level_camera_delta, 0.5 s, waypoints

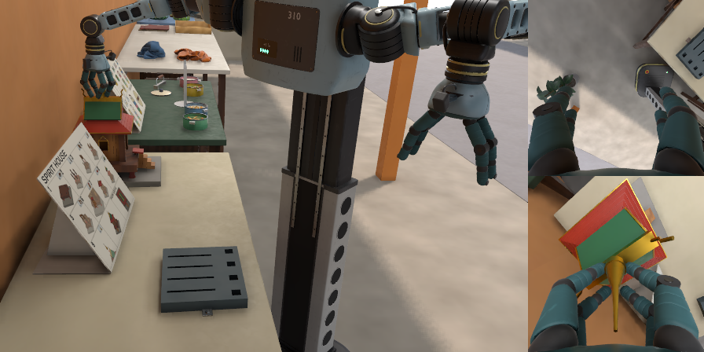R -533 454 1651, 1 100 0, 91 -1 -41, 22, tips 18 -20 131, 19 19 131, -19 14 130, -19 -15 130. L 313 284 746, 0 100 0, -75 0 66, 112, tips 19 66 131, 19 -66 131, -19 -66 131, -19 66 131. Base. Camera 1500, 2 40 92, 100 -6 0

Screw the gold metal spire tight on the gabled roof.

R492500506501557500484t500511496i500485494m500490495r500511496 L500500500 B500500500
